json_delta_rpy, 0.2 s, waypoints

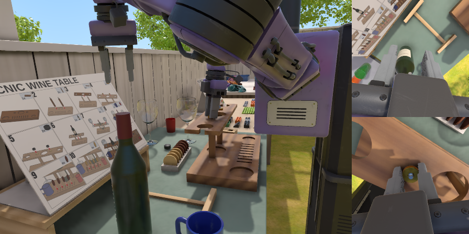R 282 -33 961, 11 9 -99, 64 -77 0, 26. L 431 297 1125, 11 -18 -98, -87 -50 0, 42. Base. Camera 113 773 1153, 35 -91 -24, -94 -34 -5

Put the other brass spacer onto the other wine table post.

{"right": {"position": {"x": 0.2, "y": 0.1, "z": -4.9}, "rotation": {"roll": 0.0, "pitch": 0.2, "yaw": 0.1}, "grip": 0.00}, "left": {"position": {"x": 0.1, "y": -0.1, "z": 0.1}, "rotation": {"roll": 0.0, "pitch": 0.1, "yaw": -0.3}}, "base": {"forward": -1.0, "left": 0.0, "turn_left": 0.0}}
